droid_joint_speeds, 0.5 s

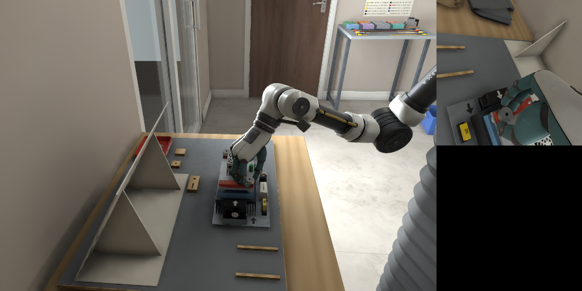R joints 17 14 100 26 -82 -18, 516 -266 952, 0 -1 -100, 92 39 -1, 23, tips 15 27 124, 24 65 125, 5 65 125, -10 41 59, -22 41 53. Torso joints 453. Base. Camera 728 378 1466, -17 -84 -52, -98 21 -2

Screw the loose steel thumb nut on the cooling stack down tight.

[0.38, 0.15, -0.53, 0.78, -0.48, -1.35, 0.76, 0.000, 0.000, 0.000, 0.000, 0.000, 0.000, 0.000, 0.000, 0.000, 0.000, -0.002, 0.006, 0.000, 0.001, 0.006, 0.000, 0.000, 0.000, 0.000]
